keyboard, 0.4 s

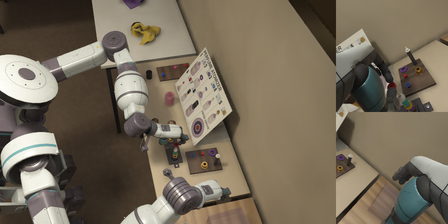R 159 1112 413, 0 100 0, 91 0 41, 119, tips 21 -14 152, 30 130 154, 6 130 155. L 75 1280 744, 28 96 4, -93 28 -24, 5, tips 25 -39 134, 27 -73 136, 9 -55 80. Camera 1409, 2 81 59, 100 -3 0

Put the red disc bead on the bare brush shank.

L> a2 f18 s2 x3 thumb 0 1 1 index 0 -2 1
